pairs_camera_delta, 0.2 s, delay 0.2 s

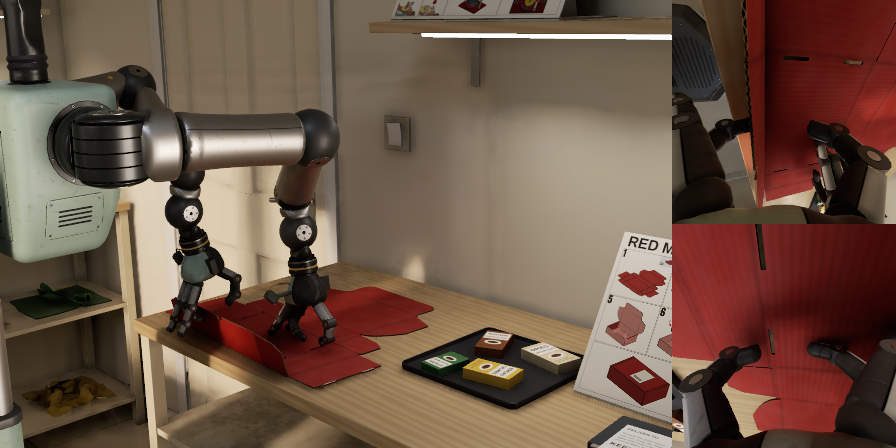R -47 244 1854, 12 98 13, -64 -2 77, 48, tips 0 -34 129, 23 110 121, 0 32 131, -23 109 122. L -250 185 1910, 24 91 34, 74 -40 53, 53, tips 0 34 129, 23 -101 131, 0 -37 132, -23 -100 131. Base. Camera 685, -3 -97 -24

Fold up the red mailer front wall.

R: position x=-1 y=+8 z=-2 rotation rx=-2.5 ry=-0.4 rz=-1.9 grip=+1 thumb thumb_x=+0 thumb_y=+0 thumb_z=+0 index index_x=+0 index_y=-4 index_z=+3 middle middle_x=+0 middle_y=+0 middle_z=+0 ring ring_x=+0 ring_y=-1 ring_z=+0 | L: position x=+35 y=+7 z=+29 rotation rx=-2.5 ry=-2.0 rz=+7.5 grip=-20 thumb thumb_x=+0 thumb_y=+0 thumb_z=+0 index index_x=+0 index_y=-3 index_z=-3 middle middle_x=+0 middle_y=+13 middle_z=-4 ring ring_x=+0 ring_y=-3 ring_z=-3 | base forward=+0 left=+0 turn_left=+0.0
